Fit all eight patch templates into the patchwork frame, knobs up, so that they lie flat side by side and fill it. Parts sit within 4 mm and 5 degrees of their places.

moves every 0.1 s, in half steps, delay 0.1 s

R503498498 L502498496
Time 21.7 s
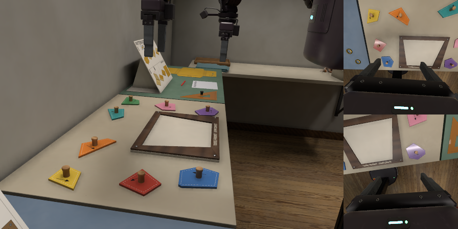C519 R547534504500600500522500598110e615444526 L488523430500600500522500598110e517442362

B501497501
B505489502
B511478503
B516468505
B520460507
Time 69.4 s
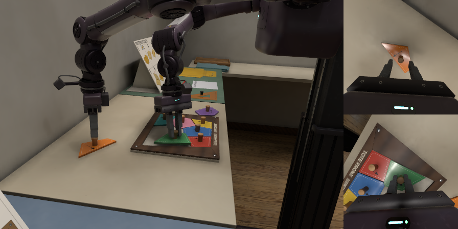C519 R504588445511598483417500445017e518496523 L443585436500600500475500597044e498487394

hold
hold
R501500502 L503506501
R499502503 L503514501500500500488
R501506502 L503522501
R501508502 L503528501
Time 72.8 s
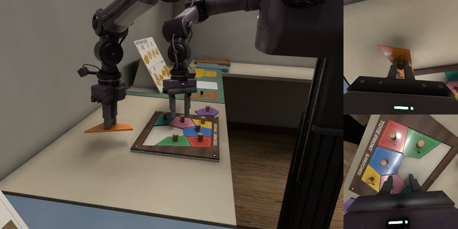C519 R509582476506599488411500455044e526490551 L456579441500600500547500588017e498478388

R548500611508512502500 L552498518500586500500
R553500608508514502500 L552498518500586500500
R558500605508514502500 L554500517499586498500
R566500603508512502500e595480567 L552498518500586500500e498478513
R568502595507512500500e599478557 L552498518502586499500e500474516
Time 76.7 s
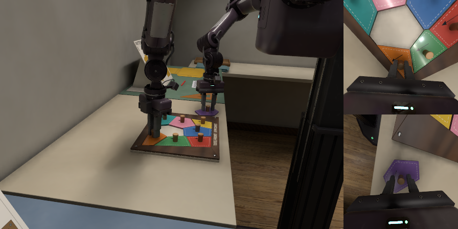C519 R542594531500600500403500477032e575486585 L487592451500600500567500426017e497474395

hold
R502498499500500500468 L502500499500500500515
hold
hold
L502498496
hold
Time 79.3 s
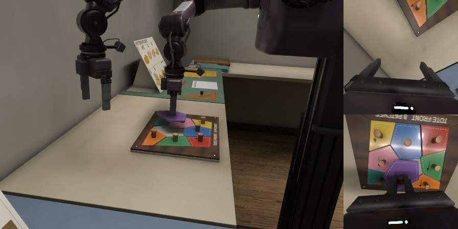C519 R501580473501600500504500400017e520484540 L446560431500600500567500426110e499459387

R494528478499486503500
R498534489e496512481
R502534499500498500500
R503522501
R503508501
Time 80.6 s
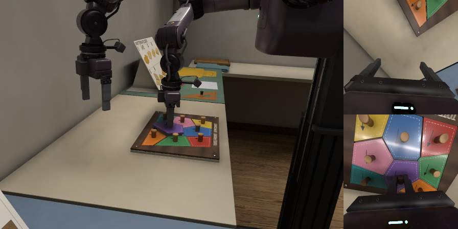C519 R500589469500600500514500401017e518488533 L446560431500600500567500426110e499459387

hold
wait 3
R502502499
R501504497
R502506499
R503506501
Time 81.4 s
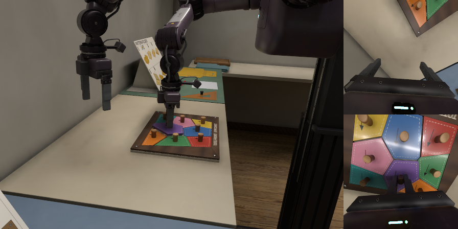C519 R499590468500600500514500401017e518488532 L447560431500600500567500426110e499459387

R503506501
R501506502
R501504502
R503502501
hold
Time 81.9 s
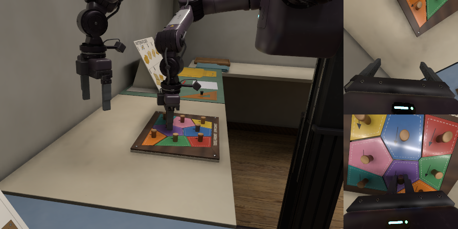C519 R499591468500600500514500401017e518489532 L447560431500600500567500426110e499459387

hold
R502500503
hold
R501500502500500500515
hold
R503500501
hold
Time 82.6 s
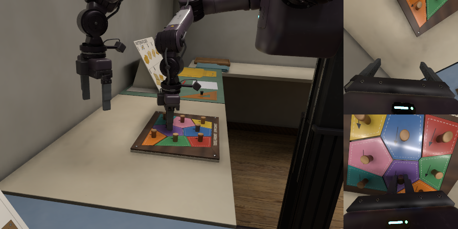C519 R499592468500600500514500401017e518489532 L447560431500600500567500426110e499459387

hold
hold
R503496501500500500512
R501482502
R501468502
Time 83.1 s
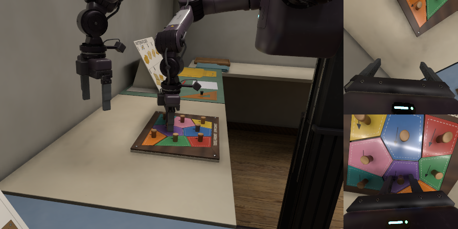C519 R500591468500600500514500401044e518489532 L447560431500600500567500426110e499459387

R500460507
R497456511500500500540
R490456522500500500540
R483458531500500500540
R478458541500500500537
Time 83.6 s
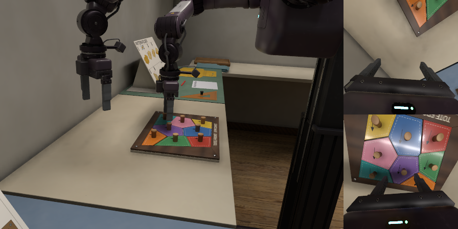C519 R497580472500600500514500401080e518483536 L447560431500600500567500426110e499459387

R474458550
R472460554e513462534
R469460558e511448526 Le498510504
R469458553e513454525
R474458546e512456516
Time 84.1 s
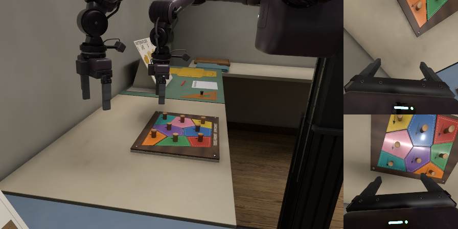C519 R489569486500600500514500401110e522473545 L447560432500600500567500426110e499460387

R480458537e510456508
R488462526e508466505 L504498500
R493476516e504484502
R496490509
R499498505
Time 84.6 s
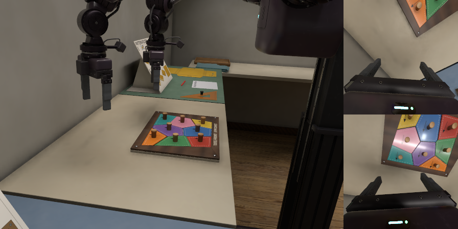C519 R484560494500600500514500401110e525463549 L447560431500600500567500426110e499460387

hold
hold
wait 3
R503498498
hold
hold
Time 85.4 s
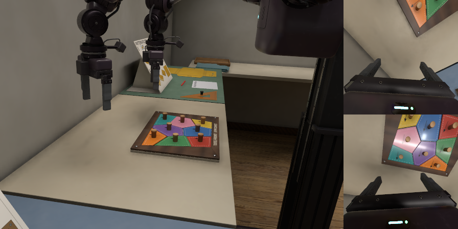C519 R484560494500600500514500401110e525463550 L447560431500600500567500426110e499460387

hold
hold
hold
hold
hold
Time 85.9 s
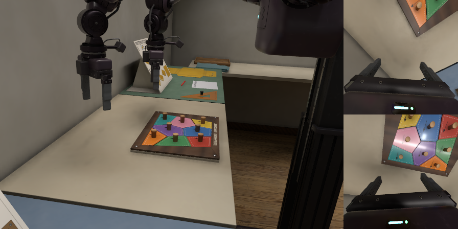C519 R484560494500600500514500401110e525463550 L447560431500600500567500426110e499460387

hold
hold
hold
hold
hold
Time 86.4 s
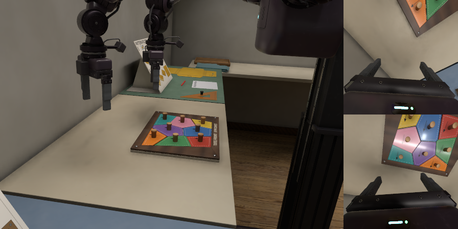C519 R484560494500600500514500401110e525463550 L447560431500600500567500426110e499460387

done
